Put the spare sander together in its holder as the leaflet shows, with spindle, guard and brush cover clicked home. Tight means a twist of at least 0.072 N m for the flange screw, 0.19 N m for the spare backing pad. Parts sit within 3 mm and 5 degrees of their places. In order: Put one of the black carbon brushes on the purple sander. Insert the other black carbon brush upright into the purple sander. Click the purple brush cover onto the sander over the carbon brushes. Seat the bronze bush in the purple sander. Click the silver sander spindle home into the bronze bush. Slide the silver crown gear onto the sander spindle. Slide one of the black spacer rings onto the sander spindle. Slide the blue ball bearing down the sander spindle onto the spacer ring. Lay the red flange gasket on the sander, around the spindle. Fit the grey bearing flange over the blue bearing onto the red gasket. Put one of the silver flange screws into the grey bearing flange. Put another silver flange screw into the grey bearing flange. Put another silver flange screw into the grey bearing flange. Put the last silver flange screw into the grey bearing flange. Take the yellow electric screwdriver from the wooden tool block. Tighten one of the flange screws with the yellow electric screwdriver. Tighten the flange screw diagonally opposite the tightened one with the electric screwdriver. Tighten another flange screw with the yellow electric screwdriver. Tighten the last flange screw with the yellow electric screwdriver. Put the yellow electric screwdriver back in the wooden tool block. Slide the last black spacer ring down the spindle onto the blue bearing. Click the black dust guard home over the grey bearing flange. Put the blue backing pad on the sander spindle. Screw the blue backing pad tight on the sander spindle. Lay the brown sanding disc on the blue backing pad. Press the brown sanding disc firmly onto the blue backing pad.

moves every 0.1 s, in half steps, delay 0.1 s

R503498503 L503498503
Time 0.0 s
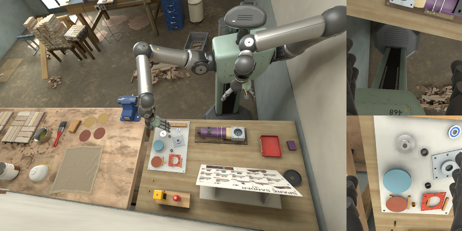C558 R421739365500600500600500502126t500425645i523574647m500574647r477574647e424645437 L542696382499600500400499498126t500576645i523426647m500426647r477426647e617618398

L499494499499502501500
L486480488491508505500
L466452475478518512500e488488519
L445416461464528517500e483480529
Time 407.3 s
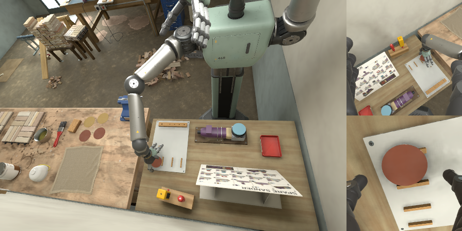C558 R413760320500600500523500597105t500438645i523603629m500561647r477602629e418649384 L487577362453561436427515567126t500576645i523426647m500426647r477426647e588559406

R500508506500502500500t500505500m500491500
R500508506t500506499m500496499
R501510504t500503500m500500499
R503510503t500497500i500498502m500498500r500499501
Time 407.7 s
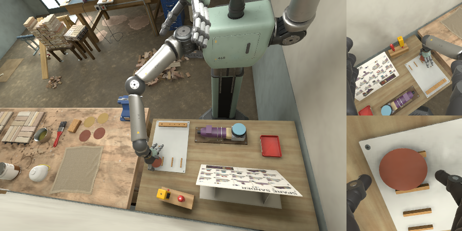C558 R413763320500600500524500597087t500445645i523603629m500550647r477602629e418650384 L487577362453561436427515567126t500576645i523426647m500426647r477426647e588559406

R503508503t500497499i500500501m500499500r500500499
R503506503t500501499r500500499
R503506503t500504499m500499500r500501499
R503504500t500503500i500499501m500498500r500500501
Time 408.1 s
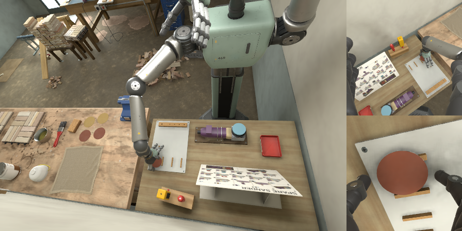C558 R413765321500600500524500597088t500444645i523603629m500549646r477601630e418652383 L487577362453561436427515567126t500576645i523426647m500426647r477426647e588559406

R503502500t500502500i500501499m500499500r500501500
R503502503i500501499m500498500r500499501
R503502503t500503500m500501500
hold
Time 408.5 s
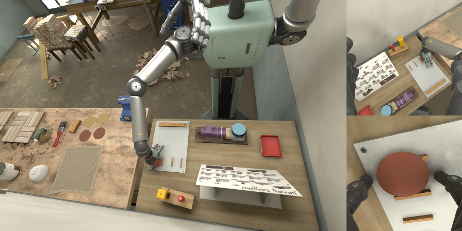C558 R413767320500600500524500597084t500447645i523601630m500548646r477602630e419653383 L487577362453561436427515567126t500576645i523426647m500426647r477426647e588559406

R503498503i500502498
hold
hold
R501498501
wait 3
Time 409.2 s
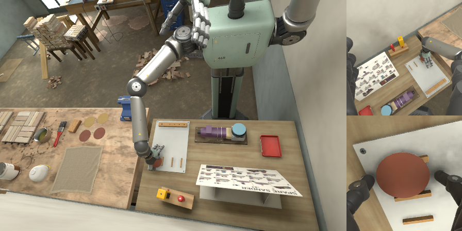C558 R413767320500600500524500597082t500449645i523601631m500549646r477602630e419653383 L487577362453561436427515567126t500576645i523426647m500426647r477426647e588559406

hold
hold
R503498503
hold
R501500501
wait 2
Rt500501500i500502498m500498500
Rt500504500m500494500
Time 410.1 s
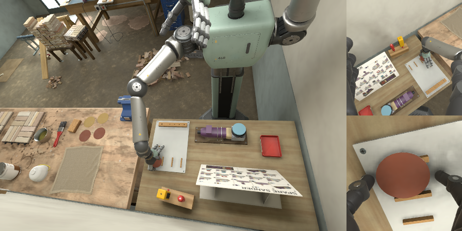C558 R413767320500600501524499597082t500450645i523601631m500549646r477602630e419653383 L487577362453561436427515567126t500576645i523426647m500426647r477426647e588559406

hold
Rt500499500i500502498
Rm500494500
hold
Rm500494500
Rm500494500
Rm500494501
hold
Rm500495501
hold
Rm500495500
Rm500495500
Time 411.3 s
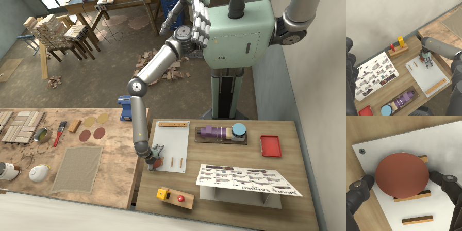C558 R413767321500600501524499597075t500449645i523600631m500542647r477602630e419653382 L487577362453561436427515567126t500576645i523426647m500426647r477426647e588559405

hold
Rm500495500
hold
Rm500495500
Rm500495500
hold
Rm500495500
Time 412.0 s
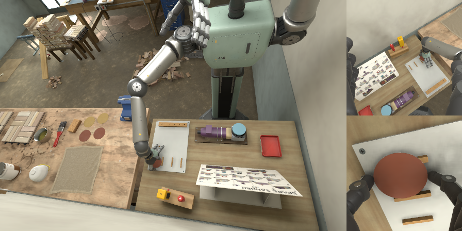C558 R413767321500600501524499597073t500449645i523600631m500539646r477602630e419653382 L487577362453561436427515567126t500576645i523426647m500426647r477426647e588559405

hold
Rm500495500
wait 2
Rm500495500
Rt500504500i500502498m500498500r500499501
Ri500501499r500498501
Rr500498502
Ri500501499
Rr500499501
R503498503500500500500r500499501
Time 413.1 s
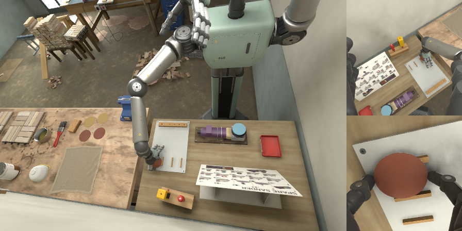C558 R413767320500600501524499597071t500450645i523599633m500539646r477600631e419653382 L487577362453561436427515567126t500576645i523426647m500426647r477426647e588559405

R503496503
hold
R503494503
R503492503
R501490501
